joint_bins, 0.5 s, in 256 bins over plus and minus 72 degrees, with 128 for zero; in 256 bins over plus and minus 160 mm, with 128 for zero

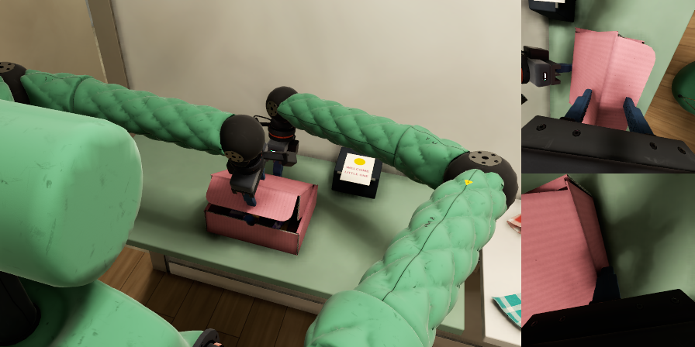R joints 85 29 -96 87 95 -85 -28, 822 -63 861, -17 1 -98, 98 -6 -17, 0. L joints 89 27 -92 122 66 -89 2, 648 -52 973, 36 -3 -93, -93 6 -36, 58. Torso joints 650. Base. Camera -92 -261 1689, 73 19 -66, 26 -97 0

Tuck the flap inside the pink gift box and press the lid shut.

128 128 128 128 128 128 128 0 126 128 126 123 125 132 124 132 128 128 128 128
